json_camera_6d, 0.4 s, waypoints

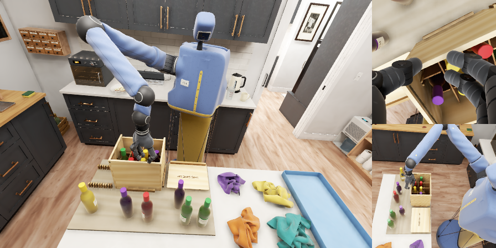R -218 180 900, -8 80 60, -86 -36 36, 33, tips 0 -29 177, 15 27 178, -15 27 178. Base. Camera 1016, 9 -80 -59
{"arm": {"position": [-0.218, 0.180, 0.900], "rotation": [-0.502, 0.488, -0.714, -0.861, -0.359, 0.360], "gripper": 0.033, "thumb": [0.000, -0.029, 0.177], "index": [0.015, 0.027, 0.178], "middle": [-0.015, 0.027, 0.178]}, "base": [0.000, 0.000, 0.000]}

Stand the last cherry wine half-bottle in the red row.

{"arm": {"position": [-0.187, 0.290, 0.780], "rotation": [-0.135, 0.579, -0.804, -0.987, -0.150, 0.058], "gripper": 0.033, "thumb": [0.000, -0.029, 0.177], "index": [0.015, 0.027, 0.178], "middle": [-0.015, 0.027, 0.178]}, "base": [0.000, 0.000, 0.001]}
